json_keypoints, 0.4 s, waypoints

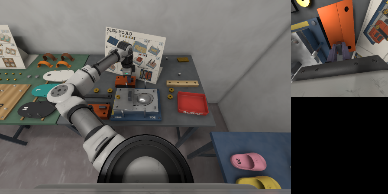R 795 108 38, 0 0 -100, 100 -1 0, 16. Base. Head 0 54. Camera 242 0 606, 58 0 -81, 0 -100 0
{"arm": {"points": [794.9, 107.6, 157.7, 777.3, 108.2, 37.6, 813.1, 107.7, 37.7]}, "base": [0.0, 0.0, 0.000], "head": [0.001, 0.949]}

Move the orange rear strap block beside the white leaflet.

{"arm": {"points": [794.8, 106.7, 155.9, 768.0, 108.1, 35.9, 821.4, 107.3, 35.9]}, "base": [-0.1, 0.2, 0.000], "head": [-0.001, 0.948]}
